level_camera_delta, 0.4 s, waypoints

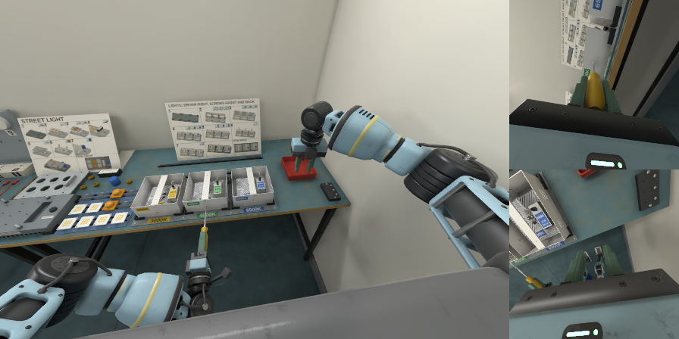R 181 424 475, -1 100 -1, 100 1 -2, 33. L -184 594 292, -14 0 99, -4 100 0, 25. Base. Head -8 42. Camera 638, 0 67 74, 100 0 0

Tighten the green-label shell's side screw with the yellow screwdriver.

R500500500 L503500483507501448475 B500500500 E499499
